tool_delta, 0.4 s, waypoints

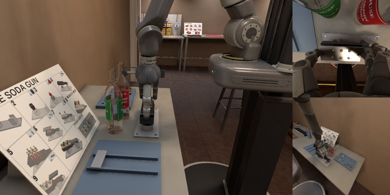R 13 343 743, 1 100 1, 5 -1 100, 126, tips 0 -76 176, 30 98 175, 0 73 179, -30 95 176. Base. Camera 451, 1 39 92, 100 -2 0

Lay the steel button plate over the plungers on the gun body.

R500500504500500500485t500522502i500500500m500468501r500500500 B500500500
